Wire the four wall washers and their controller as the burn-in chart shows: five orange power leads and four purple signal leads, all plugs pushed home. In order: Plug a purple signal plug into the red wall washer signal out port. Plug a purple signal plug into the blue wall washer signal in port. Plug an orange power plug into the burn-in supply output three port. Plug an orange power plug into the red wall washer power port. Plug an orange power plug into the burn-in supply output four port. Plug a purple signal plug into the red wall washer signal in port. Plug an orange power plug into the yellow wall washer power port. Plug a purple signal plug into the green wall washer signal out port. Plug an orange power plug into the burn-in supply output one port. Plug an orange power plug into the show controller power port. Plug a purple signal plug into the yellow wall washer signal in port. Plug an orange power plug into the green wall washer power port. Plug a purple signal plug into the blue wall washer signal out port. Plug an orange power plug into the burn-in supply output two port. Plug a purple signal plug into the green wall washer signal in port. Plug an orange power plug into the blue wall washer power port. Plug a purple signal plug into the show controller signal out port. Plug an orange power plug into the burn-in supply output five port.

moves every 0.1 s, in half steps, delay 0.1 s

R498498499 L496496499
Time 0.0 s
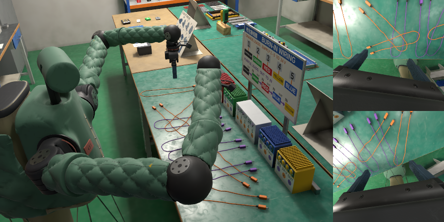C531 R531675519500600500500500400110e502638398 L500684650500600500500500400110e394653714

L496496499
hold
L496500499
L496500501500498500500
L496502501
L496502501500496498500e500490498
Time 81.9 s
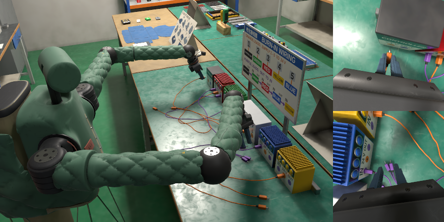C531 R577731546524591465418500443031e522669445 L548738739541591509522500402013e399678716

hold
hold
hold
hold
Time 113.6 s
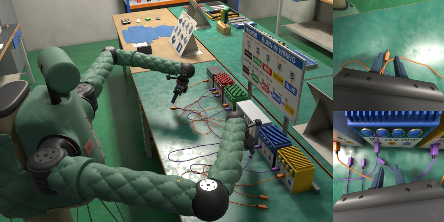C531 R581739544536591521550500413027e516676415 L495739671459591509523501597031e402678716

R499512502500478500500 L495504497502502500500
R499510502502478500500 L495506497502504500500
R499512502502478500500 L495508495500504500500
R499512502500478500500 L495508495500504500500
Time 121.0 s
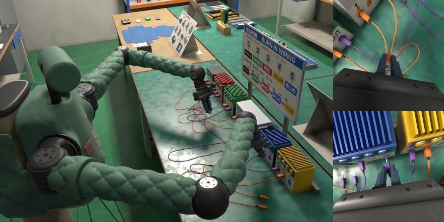C531 R592737534541591509522500403013e515673414 L546736629527591468424499435013e424678711

L532496473500460500500e550496487
L532496473502460500500e549496484
R498498499 L532496471501458498500e553498483
L532494473500458498500
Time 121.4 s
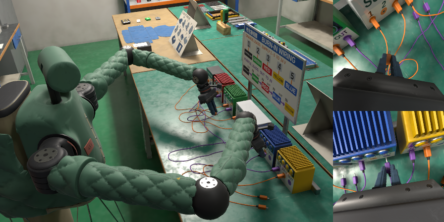C531 R592737534541591509522500403013e515673414 L552737624534591476443499418013e430677710

L532494473500460500500
L535496475500460500500
L534496473500460500500
L533496475500460500500
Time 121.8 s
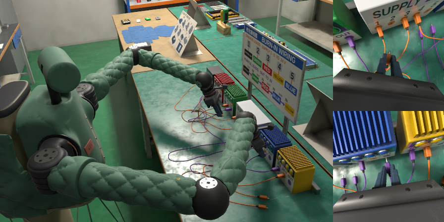C531 R592737534541591509522500403013e516673415 L560736618540591488472500404013e442676705

L533496475502458500500
L533496477502460500500e566498467
L535496477500460500500e571496462
L534496481500462500500e565496463
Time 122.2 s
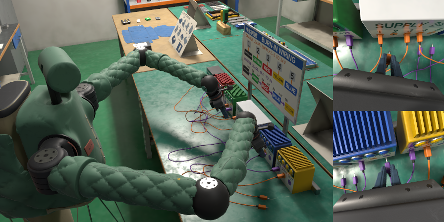C531 R592737534541591509522500403013e516672415 L568736614542591500500500400013e454675699

L533498484500466498500e559502465
L532498490501478498500e551504467
L533498494502488500500e543506473
L524496496e530502480
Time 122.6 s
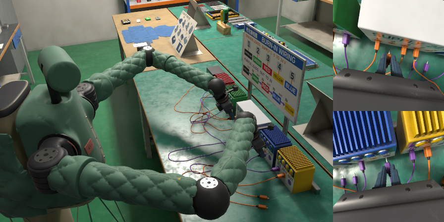C531 R592738534541591509522500403013e516673415 L575737611541591509521500402013e463675694

hold
hold
hold
hold
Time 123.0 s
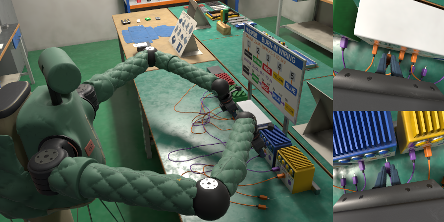C531 R592737534541591509522500403013e515673414 L577737611541591509522500402013e464674693

hold
hold
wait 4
R498510499501502498500 L498510499500500494500
R500524500 L498522499501498489500
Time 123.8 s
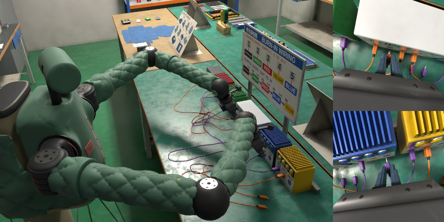C531 R592737534541591509522500403013e515673414 L578737611541591509522500402013e463675693

R500530500 L500528498502498491500
R500524500 L501522498501500496500
R501514498500500498500e506514515 L501514498
R504504499e506508515 L504504499
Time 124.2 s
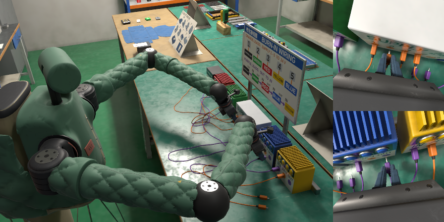C531 R592744534542590510522500402013e516677415 L578743611546588510522500403013e463677693

R508498500e506508517 L509496502
R515500500e507512521 L513498503
R519496503e508510523 L517496502
R521496503e508510523 L517496502
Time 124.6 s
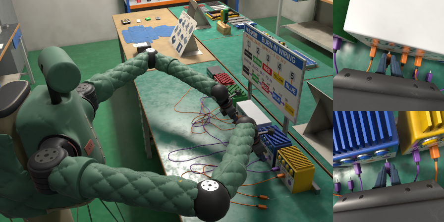C531 R595744535543590509522500402013e516676417 L580743612545589510522500402013e464677693

R524496504e508510525 L517494504
R524496504 L519494503
L517494504
L515496502
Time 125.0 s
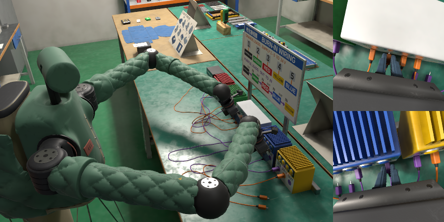C531 R598744535541591509521500402013e517677419 L582743612544589510522500402013e466677691

hold
hold
R504496499 L502494500
R496496499 L496494499
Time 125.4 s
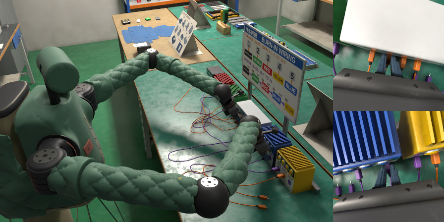C531 R598744535541591509521500402013e517677419 L582743612544589510522500402013e466677692

R495496497 L493494498
hold
hold
R496496499502500500518 L496494499500500500518
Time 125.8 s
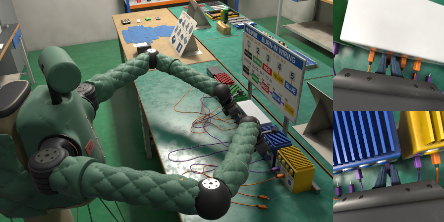C531 R598744535542590509522500402013e517676418 L582743612546588510522500402013e465677692

hold
hold
hold
R497494497 L495494497
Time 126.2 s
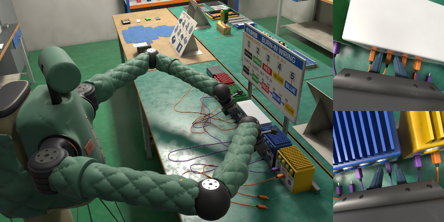C531 R597744535543590510522501402031e517677417 L582743612546588510522499402031e465677692

R487476491 L485480491
R476456479500502500500 L471460484
R466446447500512500500e487474464 L446450466500504502500
R462452415500524500500e478474444 L427456448500506502500
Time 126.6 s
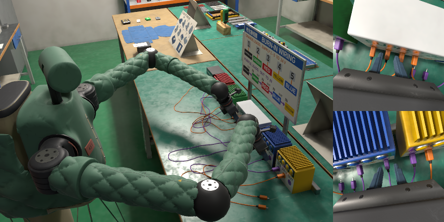C531 R593737530543590508518500402031e515673412 L576737609546589509521500402031e463676694

R465468393500530500500e474488436 L419472434501508504500
R471486386499532502500e468498432 L422486429499510504500
R477500384499532502500e467504434 L424498426499510504500e515498492
R477508384499532502500e465508433 L420506427499510504500
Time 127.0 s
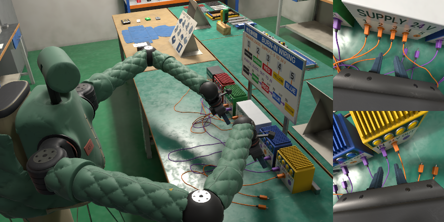C531 R587734508543590499497500400031e507670396 L560734595544590506515500401031e462675694

R477506392500530502500e467506440 L427506430499510504500
R477516401500528502500e468512446 L431518437499508504500
R482518420500520502500 L446518450501506504500
R488516445500512500500 L463514466500504502500
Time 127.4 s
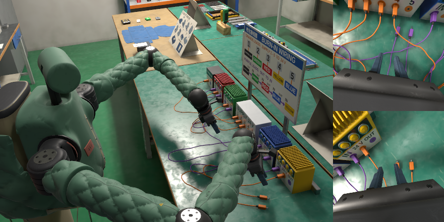C531 R583737488542591491478501402031e500671383 L547737583542590504509500400031e465675692

R493510471 L479510481
R497502488498502500500
hold
R498498500
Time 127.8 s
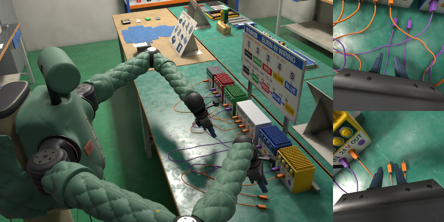C531 R583738485541591490476500403031e498672381 L544739580542591503508500400031e466675691

hold
hold
L501518498500498500500
L505540497500494500500
L505552497500492500500
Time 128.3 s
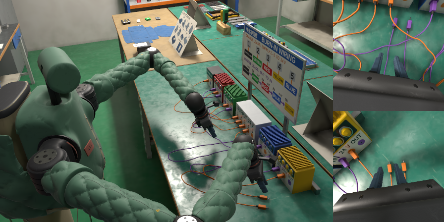C531 R582738485541591490476500403031e498672381 L545741580542591504509500400031e467677691

L505550497500492500500
L503538497500494500500
L501524498
L500512498500498498500
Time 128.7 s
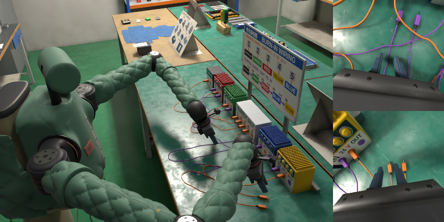C531 R583739485541591490476500403031e498672381 L546751580541591506514500401031e469682689

R498496499 L498506499e510498491
Le510496491
L500496498
hold
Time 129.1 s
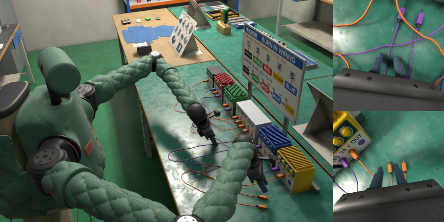C531 R583738485541591490476500403031e498672381 L546753580542591506515499401031e470681689

L500496498500500500469
hold
L498496499
hold
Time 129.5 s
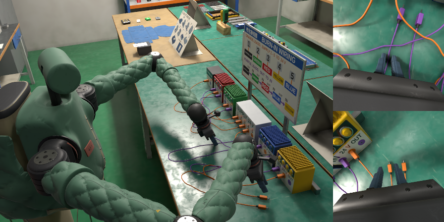C531 R583738485541591490476500403031e498672381 L546753580542591506515499401002e470681689

L496496499
L484490496500498502500
L469484493501498504500
L448480488500498508500
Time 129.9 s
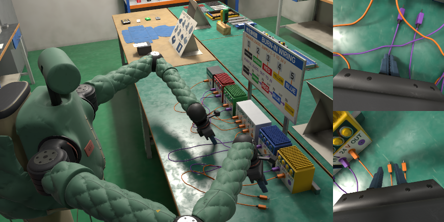C531 R583738485541591490476500403031e498672381 L545752580541591506516500401002e469681689

L431480486499496511500
L418484484497496513500
L413492483498494515500e500498500
L415502482498494515500e503498497
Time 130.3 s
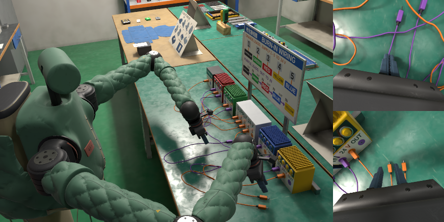C531 R582738485541591490476500403031e498672381 L530749577534594506518499402002e467680691

L419508483499496513500
L431514486499498511500
L444512489499496511500
L461510493
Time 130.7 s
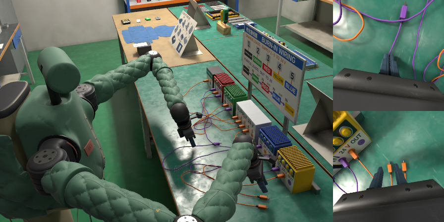C531 R583738485541591490476500403031e498671381 L515751574526596505521500402002e467681691

L478504495499498504529
hold
L497496497500500500500
hold
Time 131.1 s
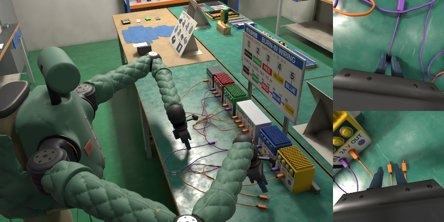C531 R583738485541591490476500403031e498671381 L512752574523597505522500403031e467682691

L498494499
L501478498
L509460496
L537450491501500496500e522478482
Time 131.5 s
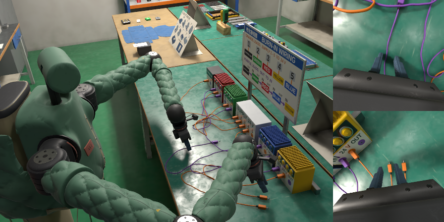C531 R583738485541591490476500403031e498671381 L512750574523597505522500402031e467680691

L564454484501500489500e535478475
L583466479503500487500e544488468
L590482480503500487500e546498462
L592490479503500487500e548498459
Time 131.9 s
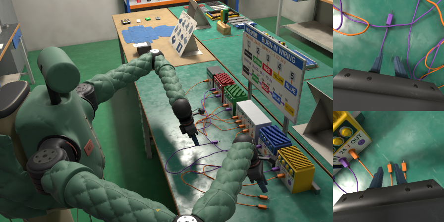C531 R583738485541591490476500403031e498671381 L526742570530595506522500403031e474677686

L590492480503500487500e547500457
L585492479503500487500e544504462
L580494482503500489500e539504466
L561496487502500491500e530504472
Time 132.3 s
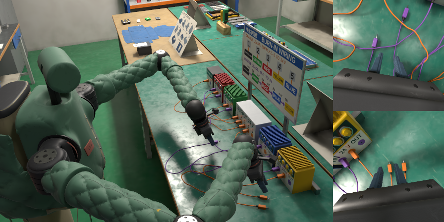C531 R583738485541591490476500403031e498671381 L544741567537592509522500403031e482676679

L543496489502500491500
L521494495
L507496496
hold
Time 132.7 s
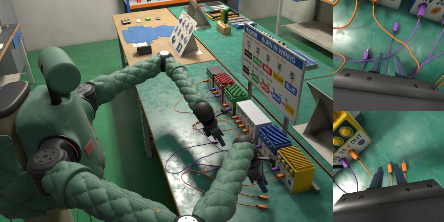C531 R583738485541591490476500403031e498671381 L552741565541591510522500403031e484676676

hold
L484514494
L470532489
L462544487500502500500
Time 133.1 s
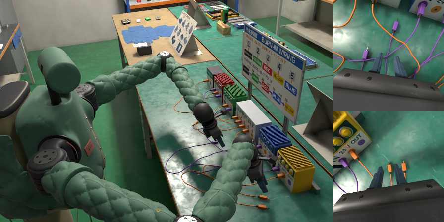C531 R583738485541591490476500403031e498671381 L550744564541591509522500403031e484678676

L464542486
L472532488e507518494
L479520491
L489510497
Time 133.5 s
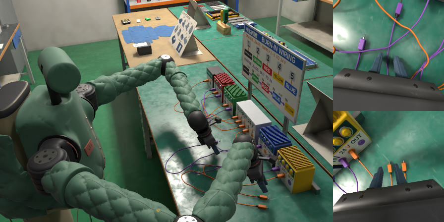C531 R583738485541591490476500403031e498671381 L544751562542591509522500402031e485682676

L493504498
L498500499
L498498499500500500469
hold
